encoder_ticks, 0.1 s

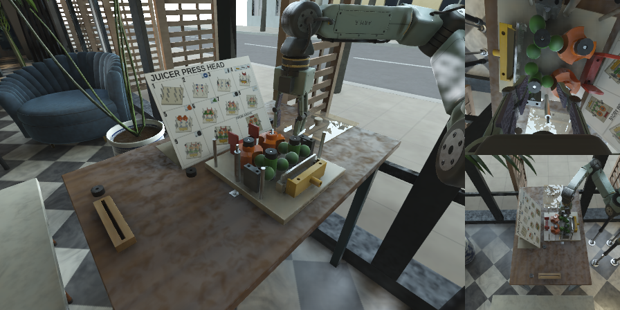R joints 67 110 -73 121 -64 93 138, 604 -11 152, 0 -1 -100, 98 17 0, 53. Torso joints 612. Base. Camera 273 478 422, 64 -55 -54, -66 -75 -1
2814,3304,1214,3429,1318,3109,3615,53,612,0,0,2048

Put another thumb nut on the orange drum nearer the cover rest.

2765,3278,1225,3403,1298,3142,3432,53,611,0,0,2048
